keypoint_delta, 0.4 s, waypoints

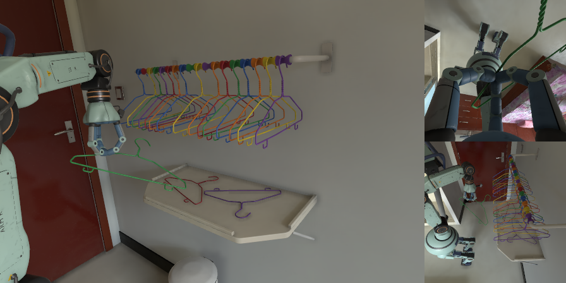R -316 215 698, 2 99 -15, 71 -12 -69, 0, tips 0 -8 132, 5 6 133, -6 5 133. Base. Camera 490, -2 27 96, 100 7 0

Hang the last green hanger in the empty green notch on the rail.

R522486467500497484495498492t500505497i494494494m506495495 B500500500
